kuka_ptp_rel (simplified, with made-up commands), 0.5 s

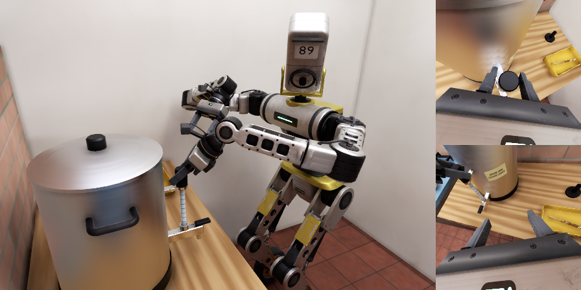R joints 87 47 -57 138 -115 98 67, 411 -125 305, 72 18 -67, 25 -97 0, 79. L joints 97 35 -83 87 -92 57 10, 596 63 274, 51 -49 -71, -70 -72 0, 46. Torso joints 298. Base. Camera 933 767 702, -51 -76 -40, -83 56 0

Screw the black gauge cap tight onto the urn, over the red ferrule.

R: PTP_REL {A1 -0.05, A2 0.03, A3 -0.02, A4 0.03, A5 -0.06, A6 -0.04, A7 0.01}
L: PTP_REL {A1 8.21, A2 -14.49, A3 -10.61, A4 -0.13, A5 -24.29, A6 24.64, A7 63.30}
